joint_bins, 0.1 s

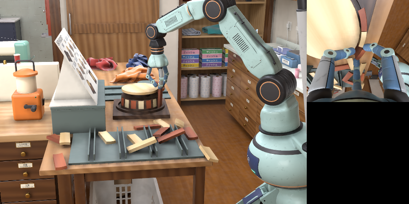R joints 42 26 82 5 66 154, 386 -362 136, -6 0 -100, -95 31 5, 29, tips 0 -16 143, 25 9 146, -23 9 146. Torso joints 180. Base. Camera 489 1480 633, -4 -95 -30, -100 4 0

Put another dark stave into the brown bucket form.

128 128 128 128 127 128 26 128 128 128 128 128 128 128 128 128 128 128 128 128
